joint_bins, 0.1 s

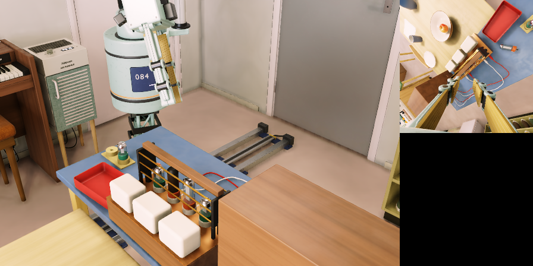R joints 8 33 97 22 24 -88, 965 -81 345, 48 9 -88, -79 48 -38, 44. Torso joints 156. Base. Camera 1890 -290 797, -82 25 -51, 30 95 -2

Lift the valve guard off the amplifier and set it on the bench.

131 134 124 157 129 121 64 128 128 128 128
